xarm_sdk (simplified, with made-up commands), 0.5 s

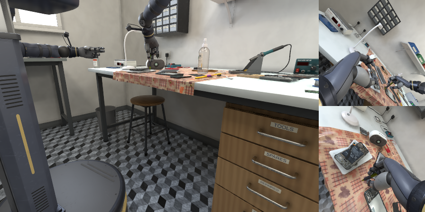R 557 -100 842, 0 -7 -100, 93 36 -3, 13, tips 15 33 124, 24 61 126, 7 61 125, -10 40 66, -22 39 60. L 471 229 904, 29 -96 0, -96 -29 0, 35, tips 15 -22 124, 24 -72 125, 6 -72 125, -10 -40 66, -22 -39 59. Base. Camera -283 -670 856, 82 49 -29, 52 -86 0
right.set_servo_cartesian([557.1, -99.7, 841.7, -178.5, 3.6, 111.1])
right.set_gripper_position(117)
right.move_thumb(14.9, 32.7, 124.2)
right.move_index(23.7, 61.1, 125.7)
right.move_middle(6.5, 60.6, 125.1)
right.move_ring(-9.8, 39.7, 65.9)
right.move_little(-21.5, 39.4, 59.6)
left.set_servo_cartesian([471.2, 229.2, 904.2, -97.3, -89.9, -155.7])
left.set_gripper_position(309)
left.move_thumb(15.4, -22.1, 124.1)
left.move_index(23.6, -72.0, 125.2)
left.move_middle(6.0, -71.9, 125.3)
left.move_ring(-9.7, -39.9, 65.7)
left.move_little(-21.6, -38.5, 59.3)
base.move(0.0, 0.0, 0.0)

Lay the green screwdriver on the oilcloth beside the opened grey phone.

right.set_servo_cartesian([557.1, -99.8, 841.3, -178.6, 3.6, 111.2])
right.set_gripper_position(0)
right.move_thumb(14.9, 36.1, 124.5)
right.move_index(23.9, 54.6, 125.1)
right.move_middle(6.5, 55.6, 125.1)
right.move_ring(-9.8, 39.7, 66.0)
right.move_little(-21.4, 39.2, 59.7)
left.set_servo_cartesian([471.3, 229.2, 904.1, -99.6, -89.9, -153.4])
left.set_gripper_position(306)
left.move_thumb(15.6, -22.1, 124.4)
left.move_index(23.6, -71.5, 125.2)
left.move_middle(6.0, -72.0, 125.3)
left.move_ring(-9.8, -39.9, 65.7)
left.move_little(-21.4, -39.0, 58.7)
